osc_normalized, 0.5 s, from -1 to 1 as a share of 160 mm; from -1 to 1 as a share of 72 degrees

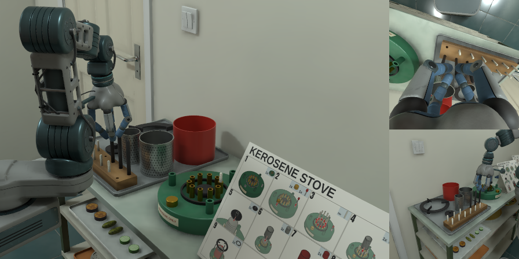R 411 -2 168, 13 0 -99, 65 76 8, 16, tips 0 -18 158, 17 0 157, 0 17 158, -17 0 158. Camera -439 -1031 752, 70 59 -40, 65 -76 2

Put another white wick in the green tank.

[-0.028, 0.087, -0.216, -0.001, -0.004, 0.007, 0.80, 0.000, 0.000, 0.000, 0.000, 0.000, 0.000, 0.000, 0.000, 0.000, 0.000, 0.000, 0.000]
